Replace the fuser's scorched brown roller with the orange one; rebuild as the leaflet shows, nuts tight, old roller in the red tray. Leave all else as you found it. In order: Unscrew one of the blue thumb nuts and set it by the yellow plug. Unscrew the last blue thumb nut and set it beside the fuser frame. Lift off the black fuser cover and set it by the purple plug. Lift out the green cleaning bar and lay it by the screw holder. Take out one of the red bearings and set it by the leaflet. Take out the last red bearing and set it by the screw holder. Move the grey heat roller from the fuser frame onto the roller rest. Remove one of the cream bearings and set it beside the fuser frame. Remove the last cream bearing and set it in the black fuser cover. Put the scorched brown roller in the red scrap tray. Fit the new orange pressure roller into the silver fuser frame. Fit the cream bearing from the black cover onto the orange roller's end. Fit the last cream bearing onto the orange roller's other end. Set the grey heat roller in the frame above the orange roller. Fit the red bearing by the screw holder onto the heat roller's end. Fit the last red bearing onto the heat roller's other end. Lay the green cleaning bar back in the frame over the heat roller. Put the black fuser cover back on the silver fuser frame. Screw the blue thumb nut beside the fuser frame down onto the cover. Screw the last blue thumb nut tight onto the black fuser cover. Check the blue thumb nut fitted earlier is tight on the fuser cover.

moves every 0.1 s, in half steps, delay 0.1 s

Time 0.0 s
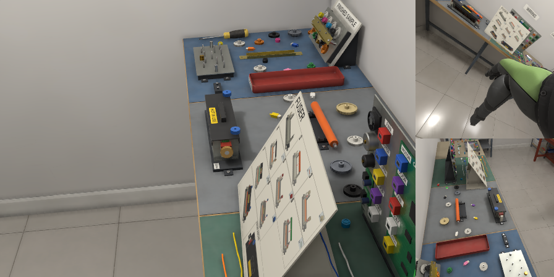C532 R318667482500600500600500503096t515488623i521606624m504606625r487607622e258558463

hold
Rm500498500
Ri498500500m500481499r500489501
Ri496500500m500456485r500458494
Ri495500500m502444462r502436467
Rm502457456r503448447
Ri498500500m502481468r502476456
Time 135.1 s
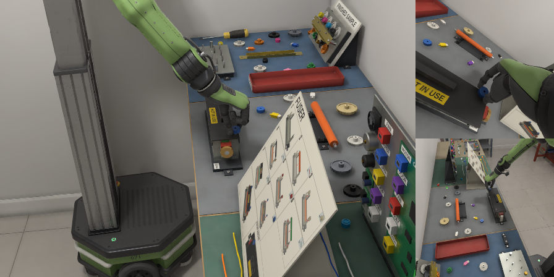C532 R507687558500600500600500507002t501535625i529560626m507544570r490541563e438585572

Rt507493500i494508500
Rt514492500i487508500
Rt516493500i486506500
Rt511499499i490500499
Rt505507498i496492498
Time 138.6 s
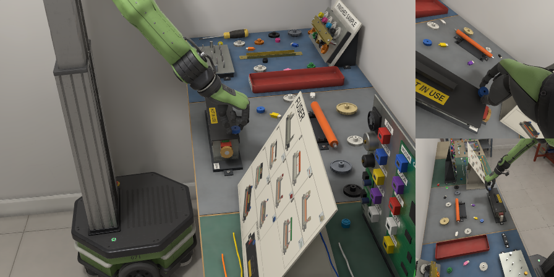C532 R507687558500600500600500507005t506533625i524562626m507544570r490541563e438585572

Rt497503500i503499500
Rt495500500i504502500
Rt496498500i504503500
Rt501496500i500505500
Rt508493500i492508500
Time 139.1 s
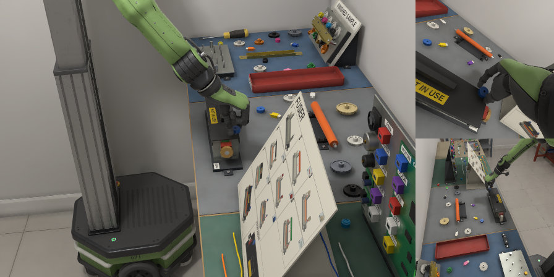C532 R507687558500600500600500507003t499535625i530561626m507544570r490541563e438585572

Rt515492500i486508500
Rt515494500i486505500
Rt510500499i491498499
Rt504509498i497490498
Rt501515496i501485497
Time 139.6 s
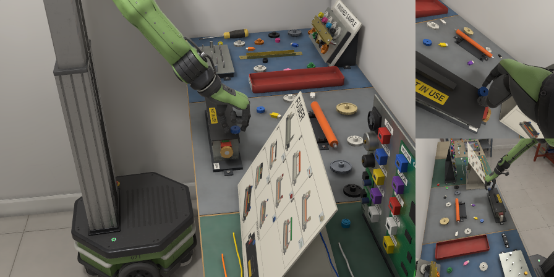C532 R507687558500600500600500508014t515527625i515570626m507544570r490541563e438585572

Rt498514497i503485497
hold
Rt497513496
Rt497514496i503486496
Rt497515496i504485496
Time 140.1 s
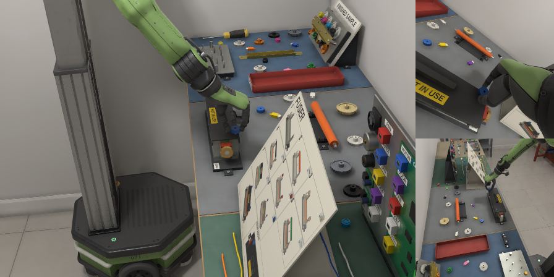C532 R507687558500600500600500507009t514531625i516565626m507544570r490541563e438585572

Rt497516497i505485496
Rt498517497i504484496
Rt499518497i502484496
Rt502518497i500485496
Rt496504500i503498500
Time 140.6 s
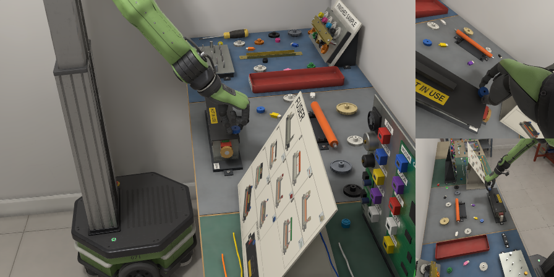C532 R507687558500600500600500507004t505534625i525562626m507544570r490541563e438585572

Rt496501500i504501500
Rt496499500i505502500
Rt499497499i502504499
Rt505494500i495507500
Rt512492500i488508500
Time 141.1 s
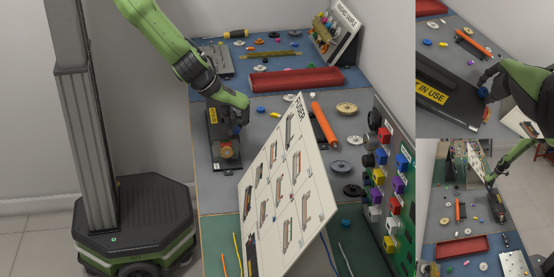C532 R507687558500600500600500507003t499535625i531562626m507544570r490541563e438585572

Rt516493500i485506500
Rt512498499i489501499
Rt507505499i495494499
Rt502513497i500487498
Rt501515497i502484497
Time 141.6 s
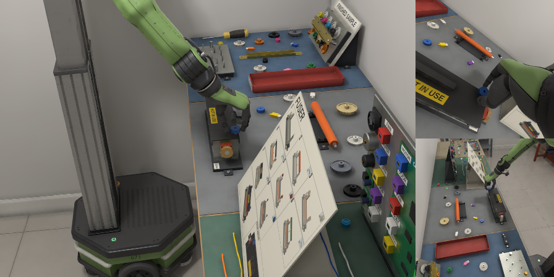C532 R507687558500600500600500508012t516529624i515568625m507544570r490541563e438585572

Rt498513497
hold
Rt497513496i503486496
Rt497514496i504486496
Rt497515496i505486496
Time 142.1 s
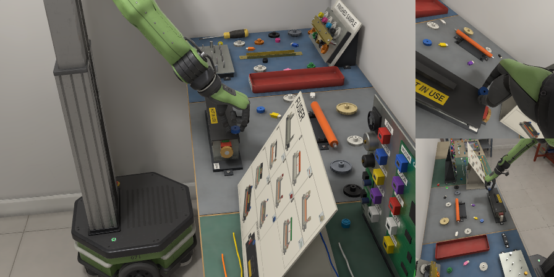C532 R507687558500600500600500507009t514531624i516565626m507544570r490541563e438585572

Ri504485496
Rt499516497i503485496
Rt500516497i502485496
Rt501516497
Rt503511498i500491497
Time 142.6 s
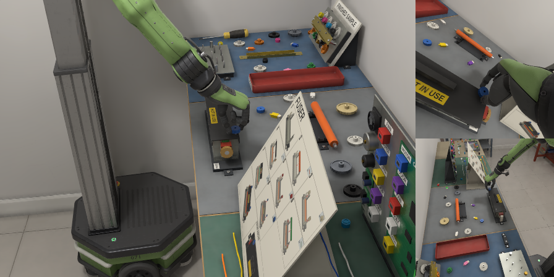C532 R507687558500600500600500507006t507532625i523563626m507544570r490541563e438585572

Rt501503499i501499499
Rt498497500i503504500
Rt498496500i501505500
Rt502495500i498505500
Rt507495500i493505500
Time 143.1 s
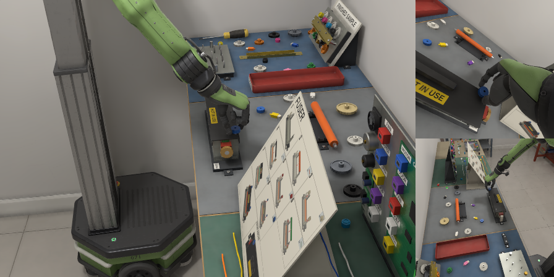C532 R507687558500600500600500507009t504531624i526566626m507544570r490541563e438585572

Rt510496500i490503500
Rt499500500i501500500
Rt501499500i499499500m500500502r500500501
Rt504498500i497499500m499500504r500499503
hold
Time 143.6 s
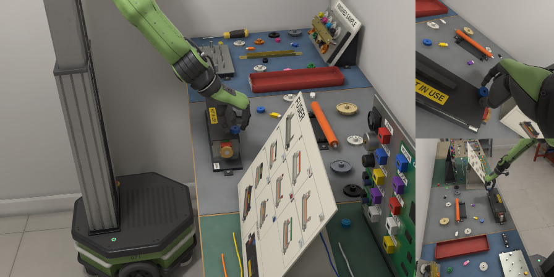C532 R507687558500600500600500508014t509527625i522569626m507544570r490541563e438585572

Rt504507500i495497500
Rt501506500i498495500r500500501
Rt500506500i499494500
Rt500502499i500497499
Rt501504498i501495498m500500499r500500499
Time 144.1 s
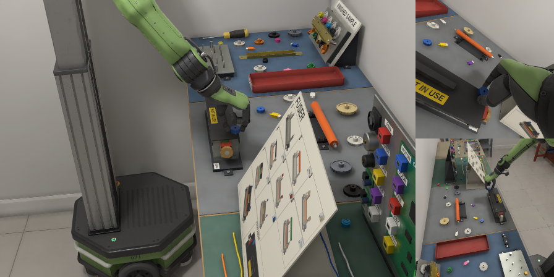C532 R507687558500600500600500508011t515530625i515567626m506544574r490540566e438585572

Rm500500498r500500497
Rm500500497
Rm500500497r500500497
hold
hold
hold
